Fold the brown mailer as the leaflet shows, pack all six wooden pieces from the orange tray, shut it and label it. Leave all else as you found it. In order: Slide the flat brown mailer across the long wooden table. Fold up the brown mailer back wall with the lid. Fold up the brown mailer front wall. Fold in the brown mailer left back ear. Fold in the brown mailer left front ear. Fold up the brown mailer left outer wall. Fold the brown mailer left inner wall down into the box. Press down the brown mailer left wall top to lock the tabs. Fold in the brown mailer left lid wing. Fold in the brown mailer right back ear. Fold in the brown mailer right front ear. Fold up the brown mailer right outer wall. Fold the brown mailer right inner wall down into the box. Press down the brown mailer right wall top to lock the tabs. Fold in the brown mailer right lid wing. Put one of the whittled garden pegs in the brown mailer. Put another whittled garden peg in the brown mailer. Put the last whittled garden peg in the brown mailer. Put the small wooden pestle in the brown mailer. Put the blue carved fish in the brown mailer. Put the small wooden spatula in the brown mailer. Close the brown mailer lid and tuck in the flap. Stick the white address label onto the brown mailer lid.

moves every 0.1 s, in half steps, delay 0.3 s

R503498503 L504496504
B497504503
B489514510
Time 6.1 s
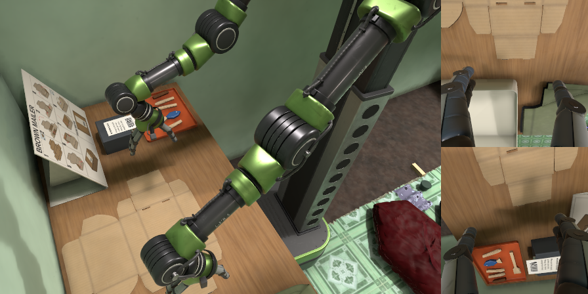C549 R452717446500600500407500463126t500425646i512574647m488574647e503632486 L496718330500600500593500537126t500575645i512426647m488426647e539623373

B478527519
B469537526
B466541529
B469538528
B477528521
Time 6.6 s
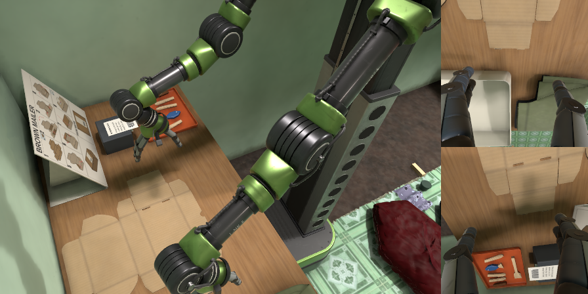C549 R462718435501600500409501459126t500425646i512574647m488574647e514633477 L511718321501600500591499541126t500575645i512426647m488426647e555624365

B488514511
L481494514
hold
hold
hold
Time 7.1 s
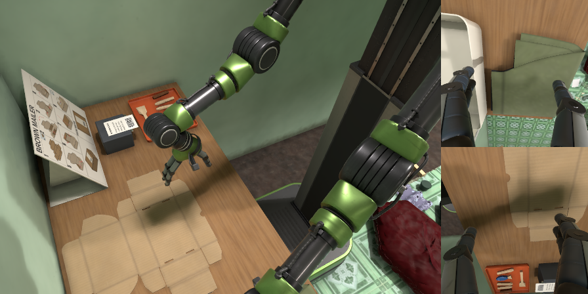C549 R482717419499600501412500453126t500425646i512574647m488574647e526632464 L538718308499600501588500547126t500575645i512426647m488426647e575623356

hold
hold
hold
hold
hold
